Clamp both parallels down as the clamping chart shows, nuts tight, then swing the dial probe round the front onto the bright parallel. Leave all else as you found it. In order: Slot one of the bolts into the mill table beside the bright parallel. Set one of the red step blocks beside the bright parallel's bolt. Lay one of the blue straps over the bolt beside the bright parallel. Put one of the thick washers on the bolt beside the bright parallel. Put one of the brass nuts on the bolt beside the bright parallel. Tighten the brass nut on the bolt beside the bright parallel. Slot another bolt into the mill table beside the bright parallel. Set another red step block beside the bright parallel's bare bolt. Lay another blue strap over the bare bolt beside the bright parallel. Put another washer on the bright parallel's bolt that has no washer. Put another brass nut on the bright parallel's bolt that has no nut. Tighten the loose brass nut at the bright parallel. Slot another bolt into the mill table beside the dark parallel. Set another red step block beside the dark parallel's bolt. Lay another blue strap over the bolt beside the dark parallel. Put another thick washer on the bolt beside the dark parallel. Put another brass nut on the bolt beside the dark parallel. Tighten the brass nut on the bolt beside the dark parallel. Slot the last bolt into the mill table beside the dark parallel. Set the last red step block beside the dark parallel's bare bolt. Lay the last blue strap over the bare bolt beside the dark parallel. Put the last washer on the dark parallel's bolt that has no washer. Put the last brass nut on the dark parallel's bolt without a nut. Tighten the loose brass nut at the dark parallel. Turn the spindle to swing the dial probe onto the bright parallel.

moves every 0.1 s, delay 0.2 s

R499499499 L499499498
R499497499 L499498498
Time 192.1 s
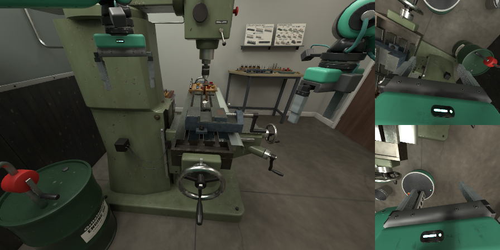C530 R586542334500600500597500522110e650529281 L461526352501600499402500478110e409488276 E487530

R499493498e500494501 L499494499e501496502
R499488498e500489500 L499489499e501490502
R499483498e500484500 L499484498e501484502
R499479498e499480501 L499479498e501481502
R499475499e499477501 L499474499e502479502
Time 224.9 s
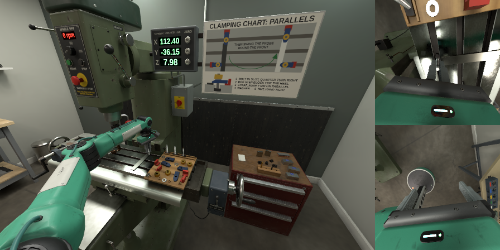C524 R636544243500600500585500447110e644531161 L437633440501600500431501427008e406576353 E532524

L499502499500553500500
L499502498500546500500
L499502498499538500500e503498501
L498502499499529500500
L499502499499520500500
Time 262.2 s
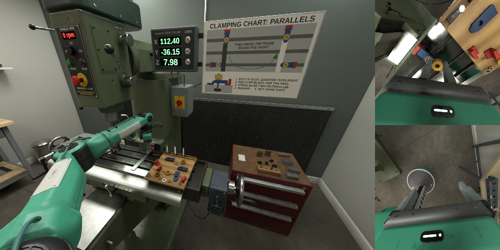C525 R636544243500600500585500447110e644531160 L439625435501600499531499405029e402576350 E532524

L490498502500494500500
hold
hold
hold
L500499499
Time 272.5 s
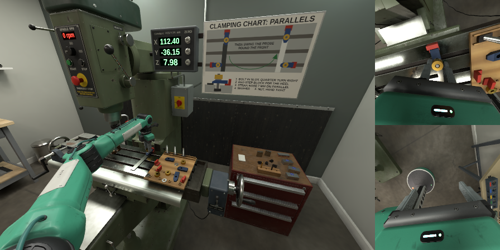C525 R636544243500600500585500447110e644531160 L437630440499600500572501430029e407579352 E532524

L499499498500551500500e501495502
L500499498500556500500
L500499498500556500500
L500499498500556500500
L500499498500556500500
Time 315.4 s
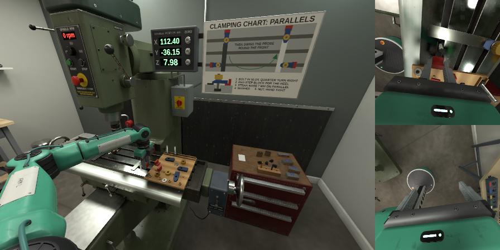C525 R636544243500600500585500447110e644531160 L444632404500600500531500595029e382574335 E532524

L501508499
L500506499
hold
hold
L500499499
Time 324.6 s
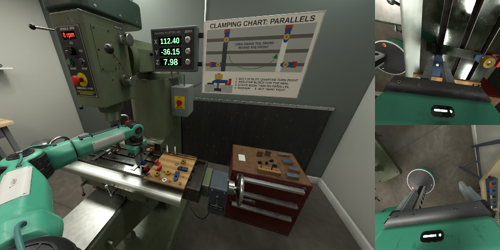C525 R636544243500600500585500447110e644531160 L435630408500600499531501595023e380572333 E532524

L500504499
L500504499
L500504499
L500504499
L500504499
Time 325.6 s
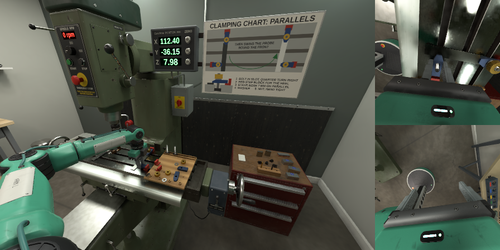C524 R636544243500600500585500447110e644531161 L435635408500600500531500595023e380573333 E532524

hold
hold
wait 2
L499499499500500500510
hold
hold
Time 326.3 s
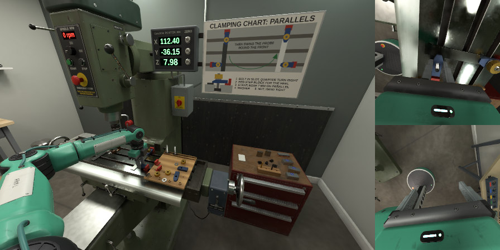C524 R636544243500600500585500447110e644531161 L435635408500600499531501595024e380573333 E532524

hold
L501487498
L502475498501500500500
L504471499
L509476499
L523486500
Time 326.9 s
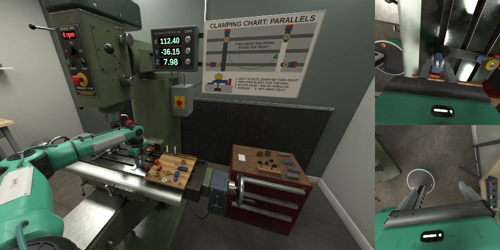C525 R636544243500600500585500447110e644531160 L435629408500600500531500595033e380572333 E532524

L537497502
L551502503
L559503503
L562502503
L559502502e541508526
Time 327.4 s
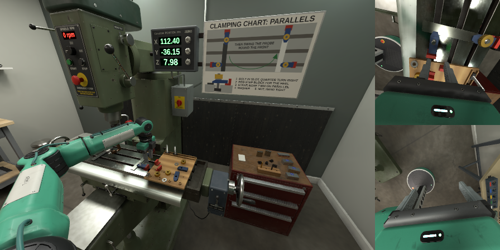C524 R636544244500600500585500447110e645531161 L450625409500600500531500595033e388575340 E532524

L552502502501500500500
L542501501
L530501501
L519500501
L510500500
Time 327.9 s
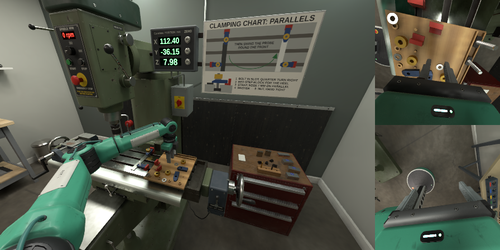C525 R636544243500600500585500447110e644531160 L480626411500600500531500595033e407580353 E532524

L504500499
hold
hold
hold
L500508499
L501517499
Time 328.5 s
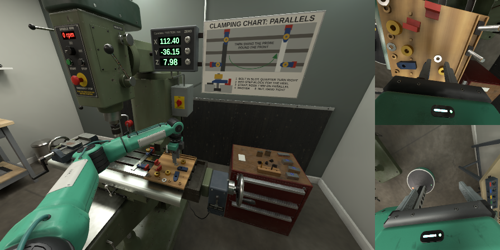C525 R636544243500600500585500447110e644531160 L486627411500600500531500595033e412581355 E532524

L501518499
L500513500
L499508499
hold
L500500499
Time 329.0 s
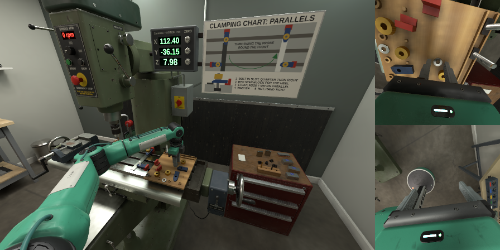C525 R636544243500600500585500447110e644531160 L486634411500600500531500595033e412583354 E532524

L500500499500500500466
hold
hold
hold
hold
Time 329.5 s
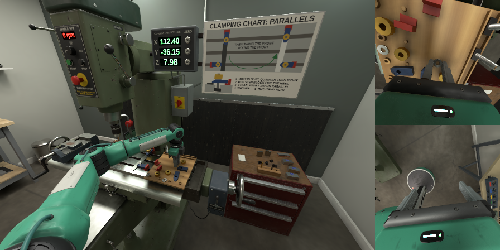C524 R636544243500600500585500447110e644531161 L486635411500600500531500595022e413584355 E532524

hold
L499490500
L498480500
L492478499
L484482497
L471489496
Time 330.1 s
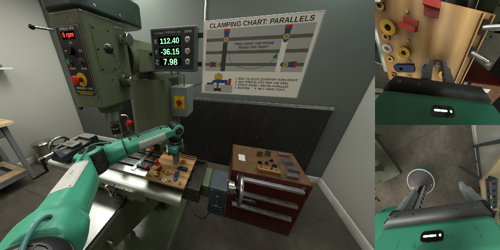C525 R636544243500600500585500447110e644531160 L485629411500600500531500595022e411582354 E532524

L459495496
L449498495499500499500
L444498494
L446498495
L450498495
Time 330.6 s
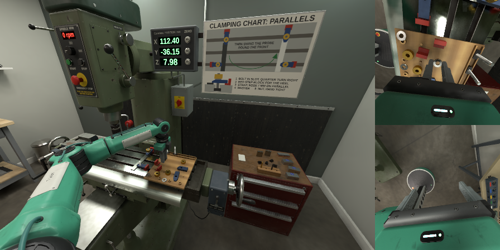C525 R636544243500600500585500447110e644531160 L462626409501600500531500595022e395578345 E532524

L458498495
L465499496
L474499497
L481498497
L490498498
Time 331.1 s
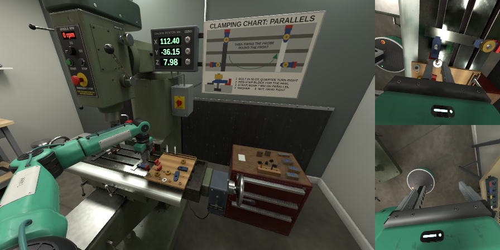C524 R636544243500600500585500447110e644531161 L441625407501600500531500595022e382573335 E532524

hold
hold
hold
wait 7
L498499499
L495499500
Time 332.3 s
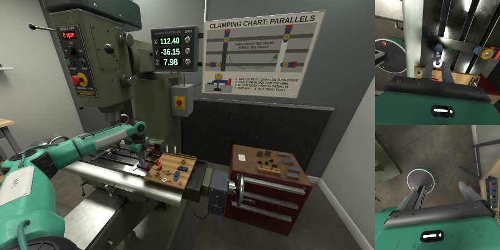C525 R636544243500600500585500447110e644531160 L439625407500600500531500595022e381573334 E532524

L494500500
L494500500
L494499500
L494499500
L495500500
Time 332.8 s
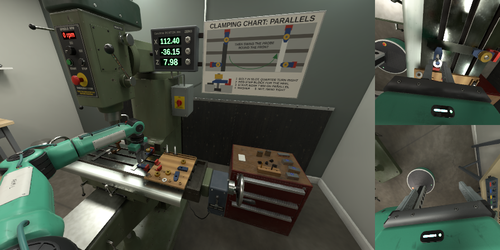C525 R636544243500600500585500447110e644531160 L436625407501600500531500595022e380572334 E532524

L495500499
L497501499500500501500
hold
L501501499
L501501499
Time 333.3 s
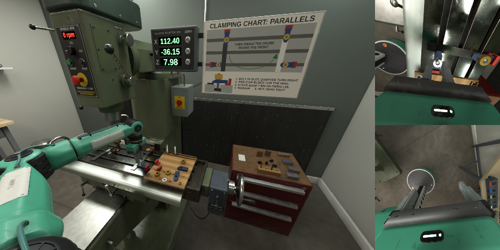C525 R636544243500600500585500447110e644531161 L434626408500600500531500595022e380572333 E532524

L501501498
L501501498
L500501499
L500502499
L499503499
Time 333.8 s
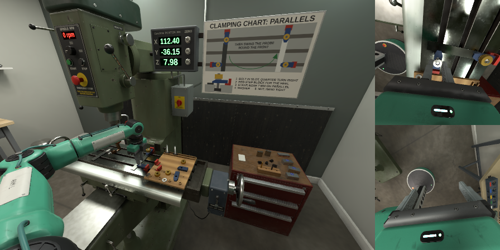C525 R636544243500600500585500447110e644531161 L435627408500600500531500595022e380572333 E532524

L499504499
L499504499
L500504499
L500504499
L500505499
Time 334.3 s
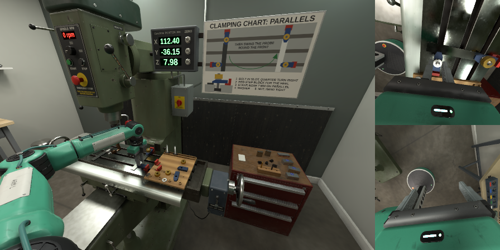C525 R636544243500600500585500447110e644531160 L435630408500600500531500595022e380573333 E532524

L500505499
L500505499
L500503499
L500502499
L500499499
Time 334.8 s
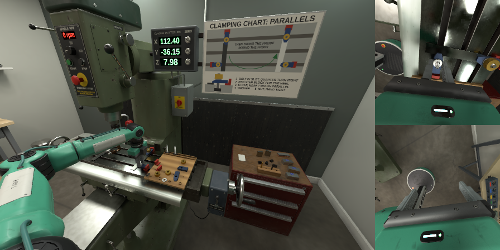C524 R636544243500600500585500447110e644531161 L435632408500600500531500595022e380573333 E532524

hold
hold
hold
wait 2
L499499499500500500511
hold
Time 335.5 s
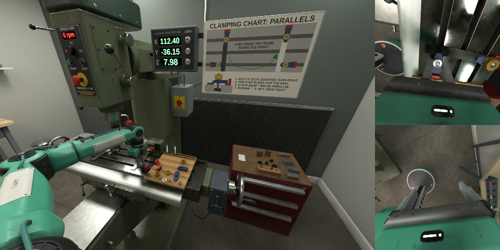C524 R636544243500600500585500447110e644531161 L435632408500600500531500595022e380574333 E532524

hold
hold
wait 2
L500488498
L502478498
L507478499
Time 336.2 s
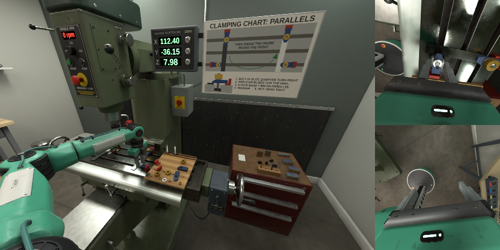C525 R636544243500600500585500447110e644531160 L435631408500600500531500595033e380573333 E532524

L515483500
L527491502
L538498503501499500503
L549501504
L556502504500500500500
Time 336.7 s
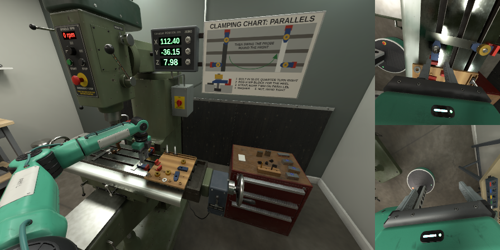C524 R636544243500600500585500447110e645531161 L444624409500600500531500595033e383574336 E532524

L560502505
L560501504e544511526
L557501504e543507523
L552501504501500499503
L545501503
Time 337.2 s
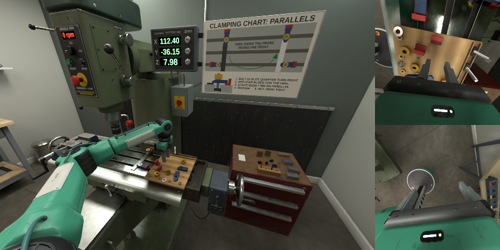C525 R636544243500600500585500447110e644531160 L474625411500600500531500595036e402581350 E532524

L535500502
L525500501500500500500
L518500501
L510500500
hold
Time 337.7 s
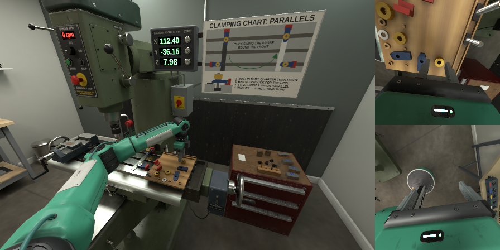C525 R636544243500600500585500447110e644531160 L494626413500600500531500595039e420583357 E532524

L500499499
hold
hold
L498508501
L497516501
L498517501
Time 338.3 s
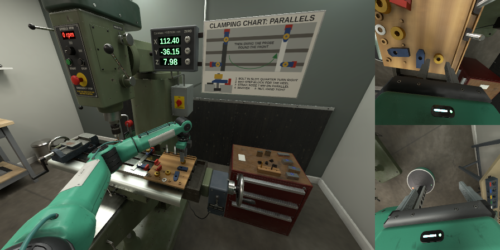C525 R636544243500600500585500447110e644531160 L496626414500600500531500595039e422584358 E532524

L499513500
L499507499
L499502499
L499500499
L500500499500500500461
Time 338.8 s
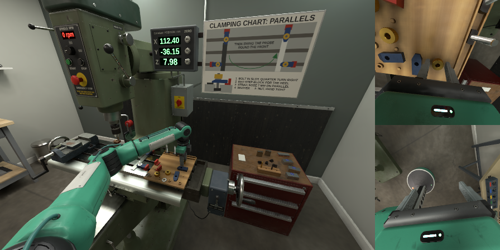C525 R636544243500600500585500447110e644531160 L496634414500600500531500595039e422587357 E532524

hold
hold
L499499499
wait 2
L499488499
L497478499
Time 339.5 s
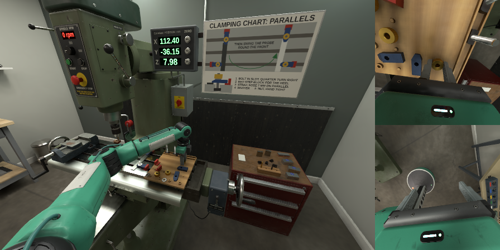C525 R636544243500600500585500447110e644531160 L496634414500600500531500595029e422587357 E532524

L490477498500496500500
L482483497500489500500
L474491496499473500500e483495495
L471497496499458500500e479497492
L468499496500450500500
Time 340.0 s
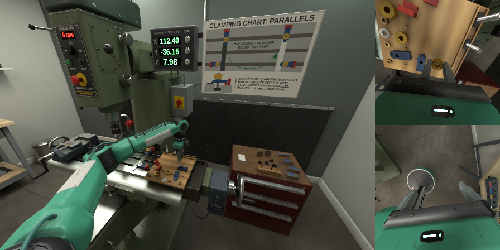C525 R636544243500600500585500447110e644531160 L490625413500600500518500598029e419584357 E532524

L468498496500449500500
L469498496500449499500
L470498495500450499500
L469499495500449500500
L469499495499450500500e479493489
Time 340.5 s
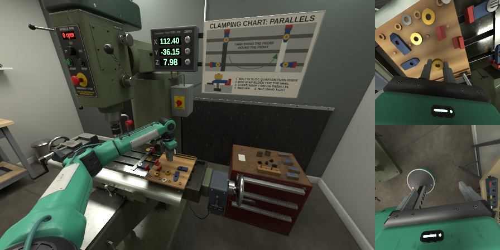C525 R636544243500600500585500447110e644531160 L474625412500600500432500573029e406584351 E532524

L469498496499450500500e480492489
L468497496500449500500
L469499495500449500500
L469499495500450500500
L469498496500450500500
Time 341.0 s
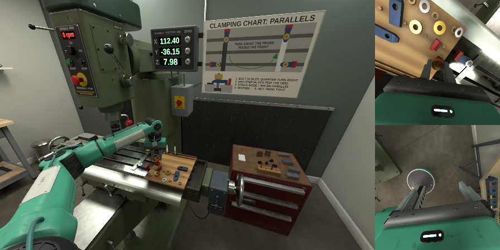C525 R636544243500600500585500447110e644531160 L457625409500600500401500487029e394581344 E532524

L469498496500450500500
L469498495500449500500
L469498495500449500500
L470498495500452500500
L473498496500455500500
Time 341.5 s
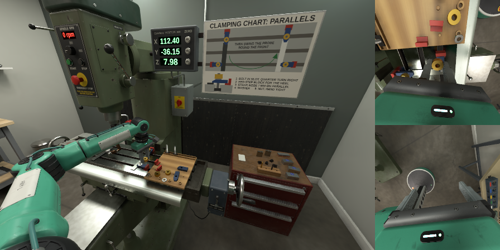C525 R636544243500600500585500447110e644531160 L439624407500600500462500407029e382576335 E532524

L478499497500464500500
L484499497501474500500
L492499498501486500500
hold
hold
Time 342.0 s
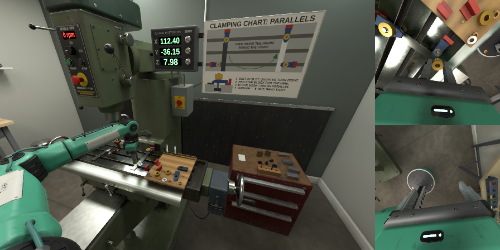C525 R636544243500600500585500447110e644531160 L429624406500600500519500402029e377573330 E532524

L500498499500500500500
hold
L500499498
L500499498
hold
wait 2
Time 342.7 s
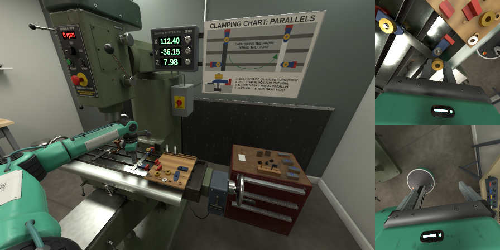C525 R636544243500600500585500447110e644531161 L429624406500600500520500402029e376572329 E532524

L502499500
L504499500
L505499500
L505499500
L505499501
L506499501
L506499500
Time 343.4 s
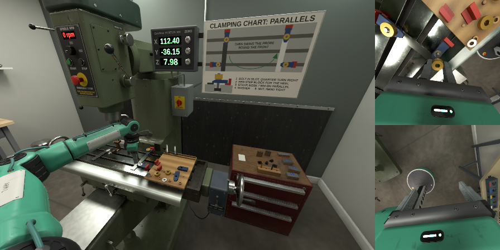C525 R636544243500600500585500447110e644531160 L431624407500600500520500402029e377573330 E532524

L505500500e505499506
L505500500e504500504
L504500500500500500500
L502501499
L500501499
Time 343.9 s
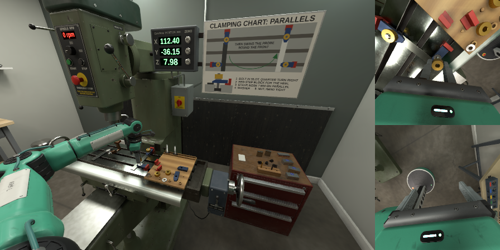C525 R636544243500600500585500447110e644531160 L434625408500600500520500402029e379574332 E532524

L499501499
L499501498
L499500498
L499500498
L499501499
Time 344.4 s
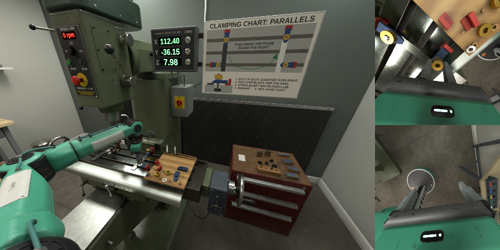C525 R636544243500600500585500447110e644531160 L434626408500600500520500402029e379575332 E532524

L500502499
L500503499
L501503499
L501504499
L500504499
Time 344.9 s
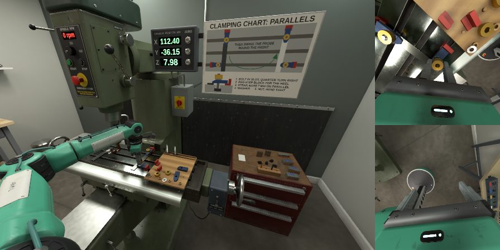C525 R636544243500600500585500447110e644531160 L434628408500600500520500402029e379575332 E532524

L500504499
L500503499
L500499499
hold
hold
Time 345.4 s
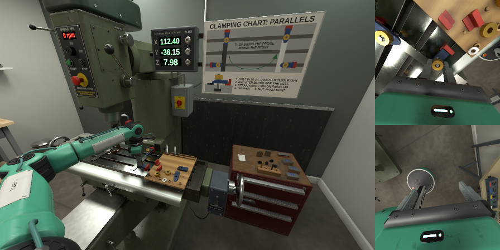C524 R636544243500600500585500447110e644531161 L434630408500600500520500402029e380576333 E532524

hold
hold
hold
L500499499500524500500
L500499499500548500500
L500499499501557500500
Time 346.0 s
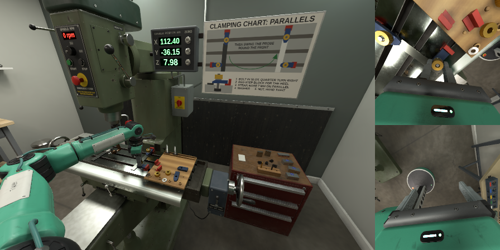C524 R636544243500600500585500447110e644531160 L434630408500600500506500400029e380576333 E532524

L500499499501558500500
L500499499500557500500
L500499499500557500500
L500499498500557500500
L500499498500558500500
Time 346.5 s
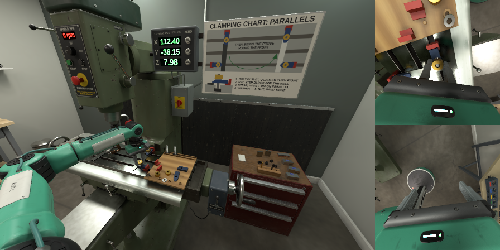C525 R636544243500600500585500447110e644531160 L434630408500600500415500447029e379576332 E532524

L500499498500558501500
L500499498500558501500e502497503
L499499498499558501500
L499499498499558500500
L499499498499557500500
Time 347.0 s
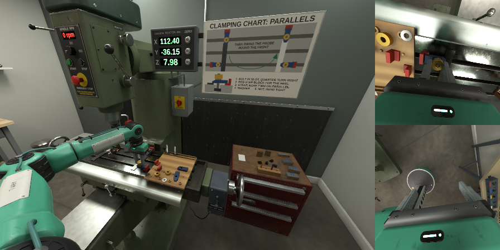C525 R636544243500600500585500447110e644531160 L434630408500600501409500541029e379575332 E532524

L499499498500558501500
L499499498500557501500
L499499498500557501500
L499499498500558501500
L499499499500558501500
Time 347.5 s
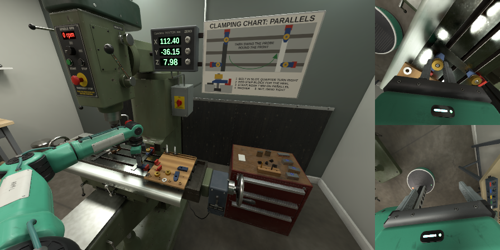C525 R636544243500600500585500447110e644531160 L434630408501600500494500600029e379575332 E532524

L498499499500557501500
L499499499500558501500
L499499499500558501500
L499499499500557500500
L499499499500558500500e500498500
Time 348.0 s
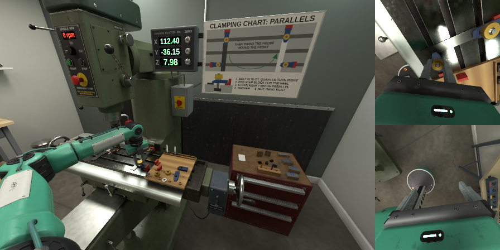C525 R636544243500600500585500447110e644531160 L434630408500600500586500552029e379575333 E532524

L500499499501554500510
L500499499501534500508
hold
hold
L500498499500496500500
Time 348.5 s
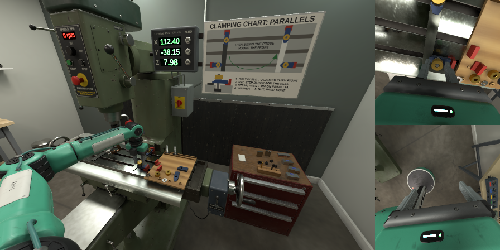C525 R636544243500600500585500447110e644531160 L434630408500600500596500470037e379575332 E532524

L500499499500477500500
L500499499500455500500
L500499499500445500500
L499499499500444500500
L499499499500444500500
